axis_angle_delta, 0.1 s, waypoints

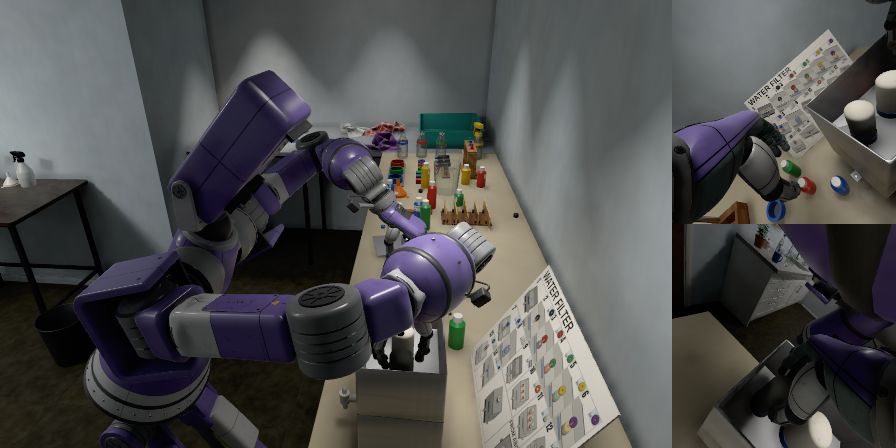R 440 -91 253, 0 0 -100, -97 -25 0, 45, tips 15 17 124, 24 77 125, 6 77 125, -10 40 66. L 438 200 273, 0 1 -100, -99 17 0, 45, tips 15 -16 124, 24 -77 125, 6 -77 126, -10 -40 66. Base. Camera 460 -735 818, -17 89 -43, 98 17 -4

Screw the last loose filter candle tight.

right position: 0.0 0.0 0.1; rotation: -0.30 -0.26 -0.92 0.3; gripper: 4.4; thumb: 0.0 0.3 0.0; index: 0.0 -0.2 0.0; middle: 0.0 -0.3 0.0; ring: 0.0 0.0 0.0
left gripper: 4.5; thumb: 0.0 0.0 0.0; index: 0.0 0.0 0.0; middle: 0.0 0.0 0.0; ring: 0.0 0.0 0.0
base: 0.0 0.0 0.0
